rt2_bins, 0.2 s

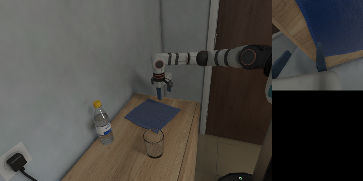R 372 -452 58, 0 0 -100, 87 49 0, 96. Camera 720 280 556, -24 -84 -48, -93 34 -12

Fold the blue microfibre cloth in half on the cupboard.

0 128 129 128 128 128 128 0
